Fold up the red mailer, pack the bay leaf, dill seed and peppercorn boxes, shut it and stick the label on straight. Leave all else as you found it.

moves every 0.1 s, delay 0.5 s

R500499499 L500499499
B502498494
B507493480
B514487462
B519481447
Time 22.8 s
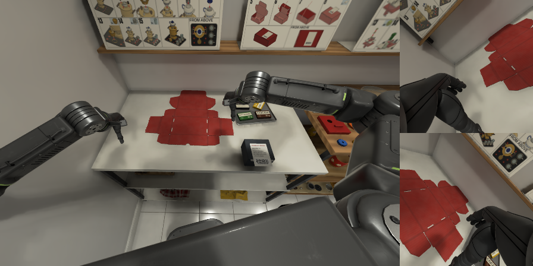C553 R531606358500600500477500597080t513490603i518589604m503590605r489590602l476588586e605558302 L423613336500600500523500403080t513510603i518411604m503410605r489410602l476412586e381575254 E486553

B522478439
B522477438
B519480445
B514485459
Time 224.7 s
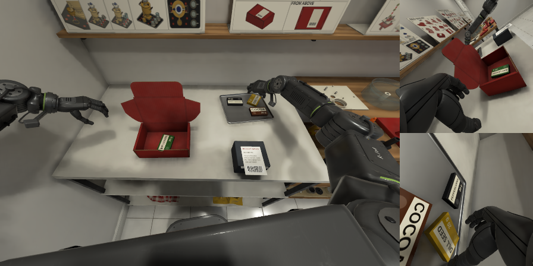C554 R578628406530582548415500553070t513498605i517581605m503580605r489581602l477582589e595576302 L403602340521597511415524453048t512491604i518430605m503430605r490429602l477428592e374559252 E492554

R500508498
hold
hold
hold
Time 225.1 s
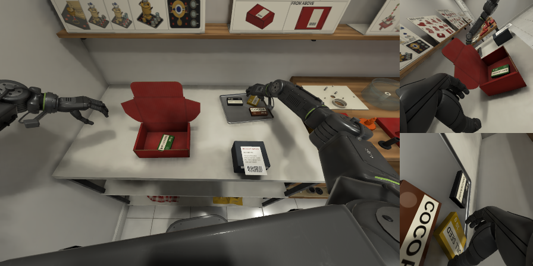C554 R578635407530582548415500553070t513498605i517581605m503580605r489581602l477582589e591580303 L403602340521597511415524453048t512491604i518430605m503430605r490429602l477428592e374559252 E492554

Ri501499500
hold
Rt500502500i501497500m500497500r500498500l500498501
Rt500504500i501494500m500495500r500496500l500496502
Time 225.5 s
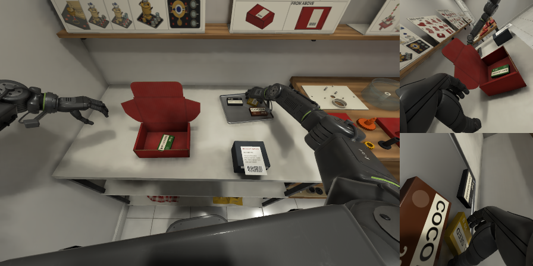C554 R578638407530582549415499553070t513498605i517581605m503580605r489581602l477582589e590581303 L403602340521597511415524453048t512491604i518430605m503430605r490429602l477428592e374559253 E492554

Rm500495500r500496500
Rt500504500i501493501m500495500r500496500l500496502
Rt500504500i501493501m500495500r500496500l500495501
Rt500504500m500495500r500495500
Rt500504500i501495500m500495500r500495500l500494500
Rt500504500m500495500r500495500l500495500
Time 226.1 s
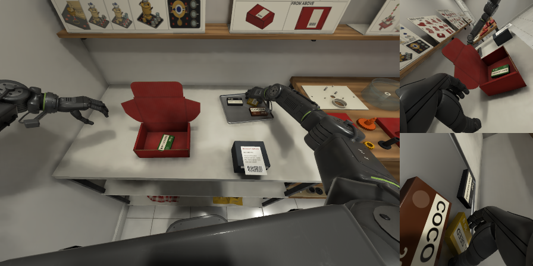C554 R578638407530582549415499553064t513501605i517579605m503576605r489578602l477578590e590581303 L404602340521597511415524453048t512491604i518430605m503430605r490429602l477428592e374559253 E492554

Rt500499500i501495500m501500500r500495500l500495500
Ri501494500m500501500r500495500l500495500
Rr500495500l500495500
Ri501494500r500495500l500495500
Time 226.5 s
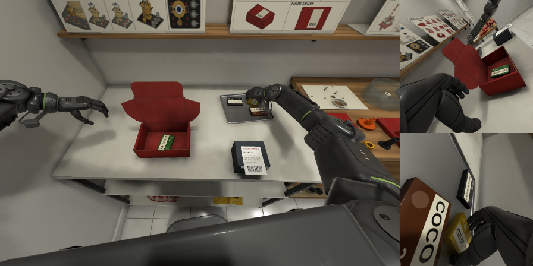C554 R578638407530582549415499553056t513505605i517576605m503571605r489573602l477572592e590581303 L403602340521597511415524453048t512491604i518430605m503430605r490429602l477428592e374559253 E492554

Ri501494500r500495500l500495500
Rr500495500l500495500
Rt500499500i501494501r500495500l500495500
Rr500494500l500495500
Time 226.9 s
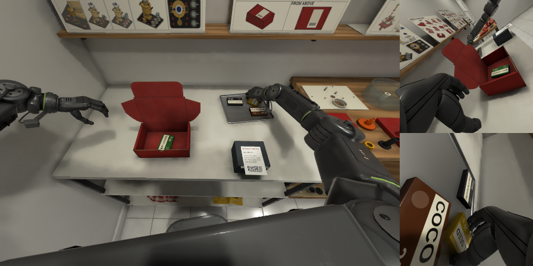C554 R578638407530582549415499553056t513504605i517573605m503572605r489567602l477566592e590581303 L403602340521597511415524453048t512491604i518430605m503430605r490429602l477428592e374559253 E492554

Ri501495500r500494500l500495500
Ri501496500r500494500l500495500
Rr500494500l500495500
Rt500506500i501498500m500498500r500511500l500512500
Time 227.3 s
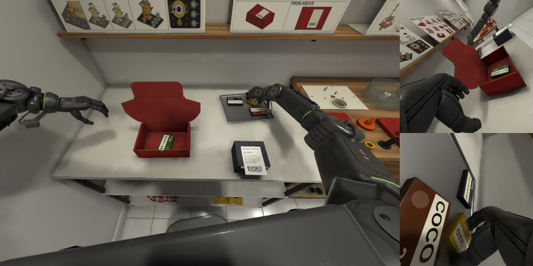C554 R578638407530582549415499553055t513503605i517571605m503572605r489561602l477560592e590581303 L404602340521597511415524453048t512491604i518430605m503430605r490429602l477428592e374559253 E492554

Rt500514500i501494500m500496500
Rt501520499i501491499m500495499
Rt501517499i501490499
R501499499t501517499i501487499m500493499r500499500l500499500
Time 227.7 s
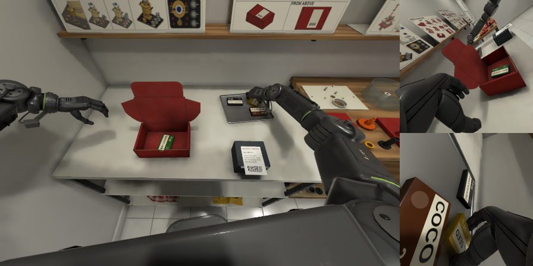C554 R578638407530582549415499553056t513502605i517570605m503572605r489553602l477554592e590581303 L403602340521597511415524453048t512491604i518430605m503430605r490429602l477428592e375559253 E492554

R501495499t501517498i501486499m500492499r500497500
R501484499
R500470498
R497455492500499500500e523477494
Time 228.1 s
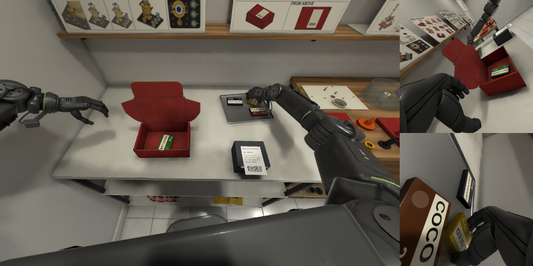C554 R578638407530582549415499553051t513507605i517570605m503571605r489566602l477567592e590581303 L403602340521597511415524453048t512491604i518430605m503430605r490429602l477428592e374559253 E492554

R493447482
R485452464500497500500
R478463446499495500500t501518498m501497500
R471476431499494501500
R467483422499493501500
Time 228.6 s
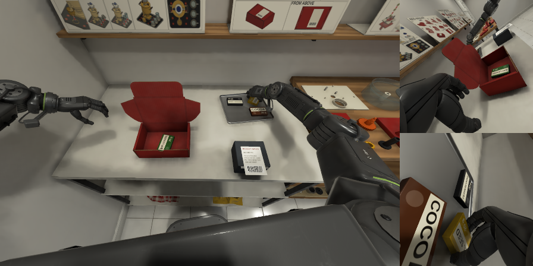C554 R578633407530582549415500553050t513506605i518569605m503569605r489563602l477565592e594578302 L403602339521597511415524453048t512491604i518430605m503430605r490429602l477428592e374559252 E492554

R464488417499493501500
R463489415499492501500
R462490414499492500500
R462490415499492500500
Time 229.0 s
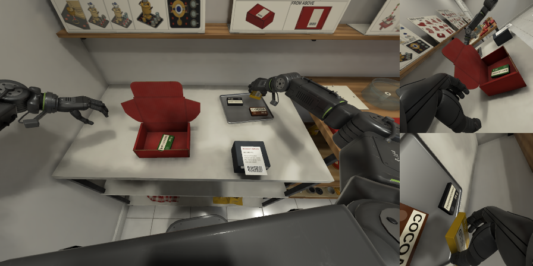C554 R574619397529581550414500550049t513507605i519569606m503567605r489563602l477565592e607570293 L403602340521597511415524453048t512491604i518430605m503430605r490429602l477428592e374559252 E492554

R459490420499492501500
R453492427499493501500t502517498i498486498
R442494442499493501500
R431497456499493500500e483520527
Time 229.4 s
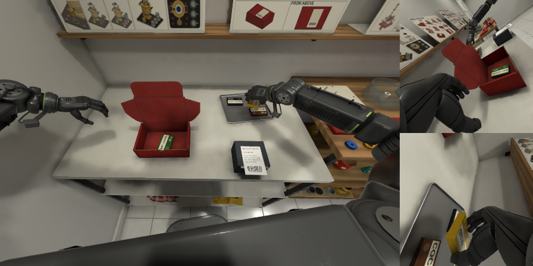C554 R563615373525582552410500544049t513507605i519570606m503568605r489563602l477565592e618566280 L403602340521597511415524453048t512491604i518430605m503430605r490429602l477428592e374559253 E492554

R422499469499494500500
R416500477500494500500
R412500481500494501500
R411499483500494501500
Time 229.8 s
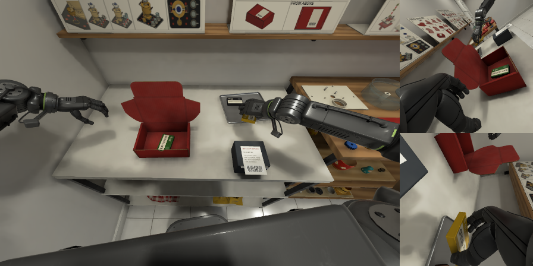C554 R550612349521582554407500537049t513507605i518570606m503568605r489563602l477565592e621565274 L403602340521597511415524453048t512491604i518430605m503430605r490429602l477428592e374559253 E492554

R411499483500494501500e426534552
R411500484500494501500e420528546
R411502486501494500500
R411504490501494500500
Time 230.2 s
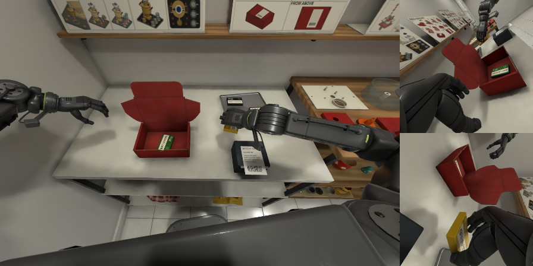C554 R526612340518582554405500531049t514507604i518569606m503567605r489563602l477565592e609575289 L403602340521597511415524453048t512491604i518430605m503430605r490429602l477428592e374559253 E492554

R413506493500494500500
R417508496500494501500
R431507498500495501500
R448506499501496501500
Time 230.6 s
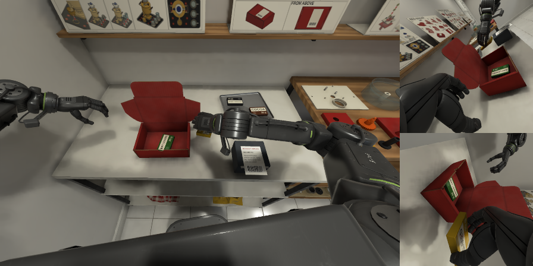C554 R499612335514582555403500525049t514507604i518569606m503567605r489563602l477565592e586585304 L403602340521597511415524453048t512491604i518430605m503430605r490429602l477428592e374559253 E492554

R469503500
hold
hold
hold
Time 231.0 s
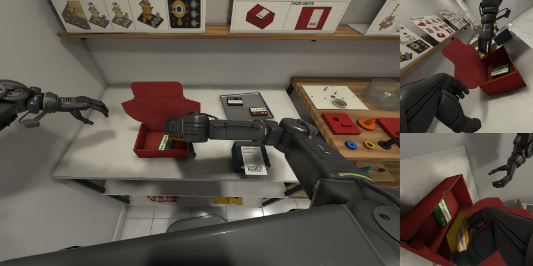C554 R473615334512582556402501520049t514507604i518569606m503567605r489563602l477565592e562590310 L404602340521597511415524453048t512491604i518430605m503430605r490429602l477428592e375559253 E492554

hold
hold
hold
R502500500
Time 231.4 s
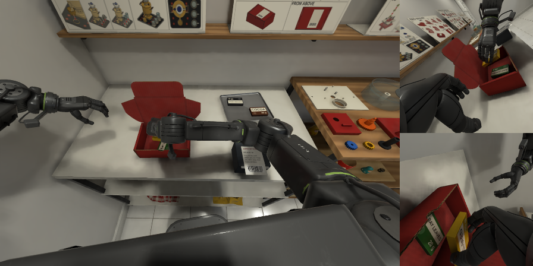C554 R462616334510582556401500517049t514507604i518569606m503567605r489563602l477565592e554590310 L404602340521597511415524453048t512491604i518430605m503430605r490429602l477428592e375559253 E492554

R503500500
hold
hold
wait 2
R501508499
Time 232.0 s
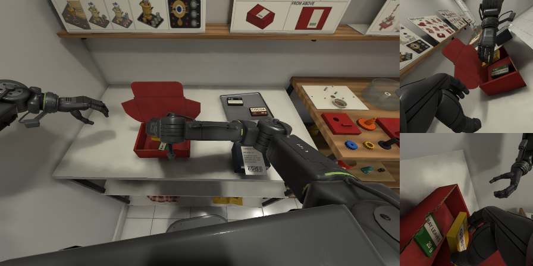C554 R462616334509582557401500517049t514507604i518569606m503567605r489563602l477565592e555590310 L404602340521597511415524453048t512491604i518430605m503430605r490429602l477428592e375559253 E492554

R501518499e502505497
R501533499
R501543499
R501543499
R501536499i498486498m502497500
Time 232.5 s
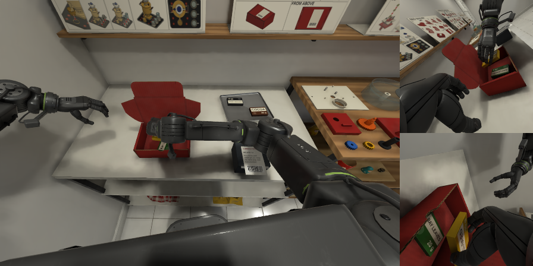C554 R462616334509582557401500517049t514507604i518569606m503567605r489563602l477565592e555591310 L404602340521597511415524453048t512491604i518430605m503430605r490429602l477428592e375559253 E492554

R501525499
R501515499
R501508499
hold
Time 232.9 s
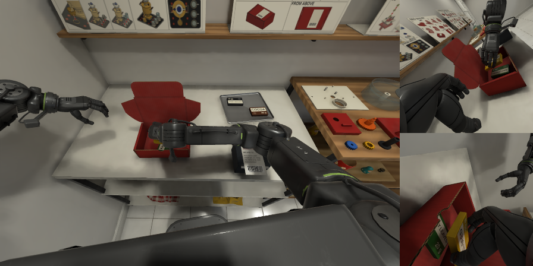C554 R462626334510582557401500517049t514507604i518569606m503567605r489563602l477565592e556595307 L404602340521597511415524453048t512491604i518430605m503430605r490429602l477428592e375559253 E492554

hold
hold
R501499500500500500500
hold
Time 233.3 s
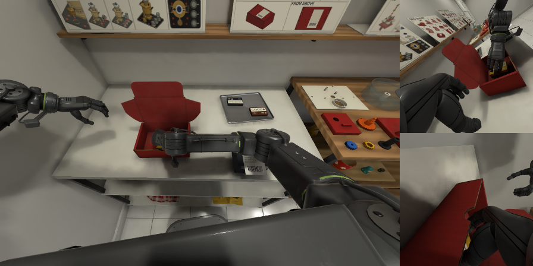C554 R462633334509582557401499517049t514506604i517569606m504567605r489563602l477565592e556597306 L404602340521597511415524453048t512491604i518430605m503430605r490429602l477428592e375559253 E492554

hold
hold
R501499499500500500500
hold
Rt500518498i499487498m501498500
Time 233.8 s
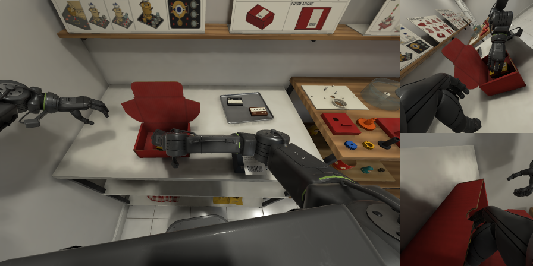C554 R462633334508582557401499517049t514506604i517569605m503567605r489563602l477565592e556598306 L404602340521597511415524453048t512491604i518430605m503430605r490429602l477428592e375559253 E492554

hold
Rt500513499i499491499
Rt500504500i500497500m500499500
Rt500499500i500501500m500501500r500501500l500501500
Rt500498500i500501500r500502500l500502500
Rt500498500i500502500m500503500r500503500l500503500
Rt500498500i500502500m500504500r500503500l500503500
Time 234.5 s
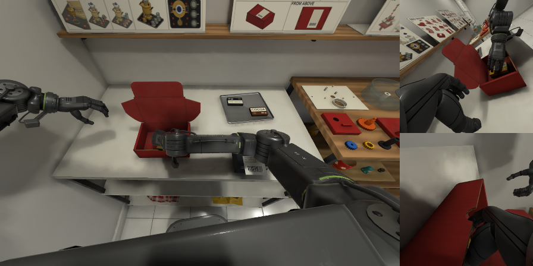C554 R462633334509581557401499517049t513506604i517569605m504567605r489563602l477565592e556598305 L404602340521597511415524453048t512491604i518430605m503430605r490429602l477428592e375559253 E492554

Rt500495500i500506500m500510500r500508500l500507500
Rt500493500i500509500m500512500r500516500l500513497
Rt500495500m500509500
Rt499498500l500507498
Ri501501500
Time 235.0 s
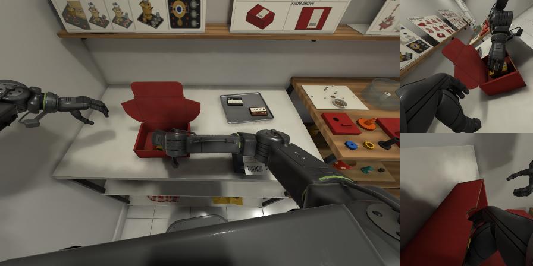C554 R462633334509582557401499517054t513504604i517572605m504569605r489565602l477567592e556598305 L404602340521597511415524453048t512491604i518430605m503430605r490429602l477428592e375559253 E492554

R502496499
R502491500499500499500
R502481500
R501473499
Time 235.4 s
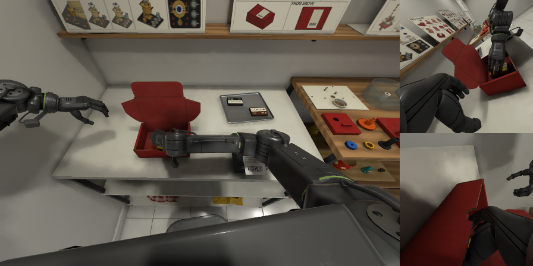C554 R462633334509582557401499517070t513497604i517580606m503580605r489580603l477580589e556598305 L404602340521597511415524453048t512491604i518430605m503430605r490429602l477428592e375559253 E492554

R501471499
R501476499
R501484499
hold
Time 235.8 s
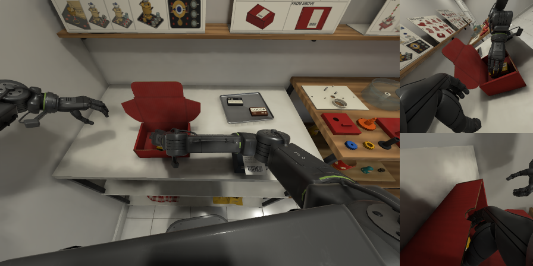C554 R462632334509582557401499517070t513498604i518581606m503581605r489581602l477581589e556597306 L404602340521597511415524453048t512491604i518430605m503430605r490429602l477428592e375559253 E492554

hold
hold
hold
R503491500499500500500
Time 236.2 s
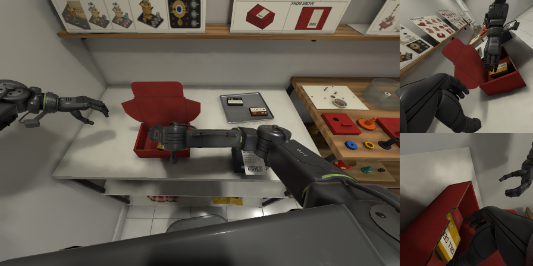C554 R462624334509582556401500517070t513498604i518581606m503581605r489581602l477581589e556594308 L404602340521597511415524453048t512491604i518430605m503430605r490429602l477428592e375559253 E492554

R507483500497501501500
R517475500490504503500
R529473501482506505500e527481508
R544476502473509508500e542476507
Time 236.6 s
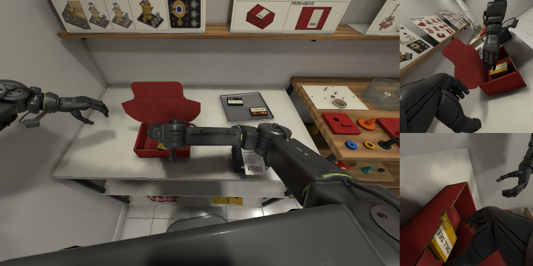C554 R462623334509582556401500517070t513498604i518581606m503581605r489581602l477581589e555593308 L404602340521597511415524453048t512491604i518430605m503430605r490429602l477428592e375559253 E492554

R555482502467512509500e554478501
R564487503464514510500
R569490503466515510500
R575492505473516508500
